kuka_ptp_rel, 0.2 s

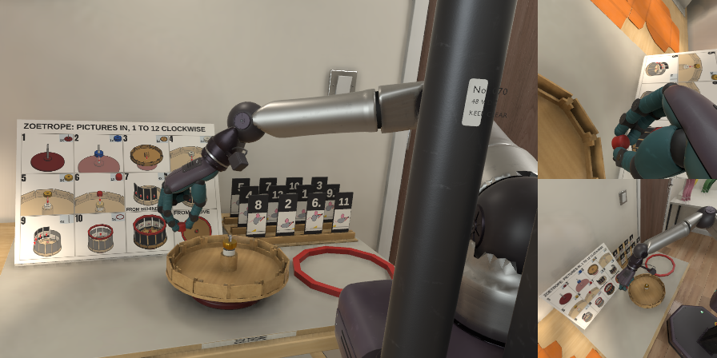R joints 6 73 76 84 -60 42 -34, 488 412 117, 16 2 -99, -16 99 0, 9, tips 14 35 124, 24 60 125, 6 59 125, -10 42 56, -22 41 51. Torso joints 698. Base. Camera -407 314 460, 96 -7 -26, -5 -100 8

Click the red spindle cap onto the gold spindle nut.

PTP_REL {A1 2.70, A2 -8.55, A3 -3.51, A4 8.18, A5 -2.13, A6 -6.11, A7 14.73}
GRIP(0.0)
